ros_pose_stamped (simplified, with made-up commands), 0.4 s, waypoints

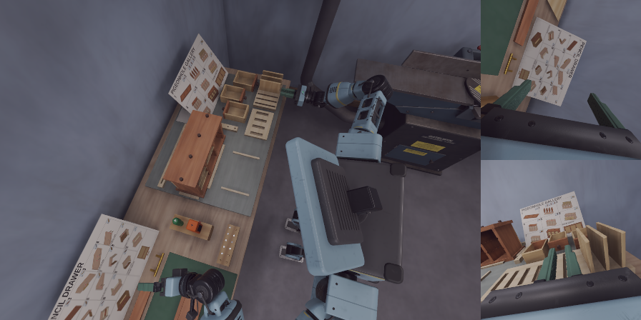R 379 -654 125, 100 1 0, 1 -100 -6, 17. L 597 382 342, 84 28 -46, 43 15 89, 110. Base. Camera 338 213 1182, 13 -36 -92, -96 -28 -3
right_pose: {position: {x: 0.3788, y: -0.6535, z: 0.1251}, orientation: {x: -0.706, y: 0.016, z: -0.708, w: 0.024}}
right_gripper: {position: 0.0174}
left_pose: {position: {x: 0.5973, y: 0.3825, z: 0.3422}, orientation: {x: 0.497, y: 0.695, z: 0.421, w: 0.305}}
left_gripper: {position: 0.1098}
base: {forward: 0.0000, left: 0.0000, turn_left: 0.000}

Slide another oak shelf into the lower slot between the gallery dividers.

right_pose: {position: {x: 0.3767, y: -0.7059, z: 0.0855}, orientation: {x: -0.705, y: -0.002, z: -0.710, w: 0.004}}
left_pose: {position: {x: 0.5976, y: 0.3823, z: 0.3422}, orientation: {x: 0.497, y: 0.695, z: 0.421, w: 0.304}}
base: {forward: 0.0000, left: -0.0001, turn_left: 0.000}
